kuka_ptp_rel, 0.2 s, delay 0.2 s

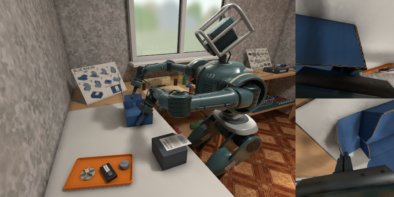R joints 85 70 -83 105 85 -64 34, 518 -309 67, 42 23 -88, -8 97 22, 2. L joints 91 11 -101 99 56 -88 93, 504 7 22, 55 15 -82, -7 99 13, 18. Torso joints 250. Base. Camera 536 751 495, -12 -91 -40, -99 14 -3

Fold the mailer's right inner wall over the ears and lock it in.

R: PTP_REL {A1 3.31, A2 -4.10, A3 0.14, A4 2.09, A5 -4.22, A6 -7.24, A7 4.78}
R: GRIP(0.6)
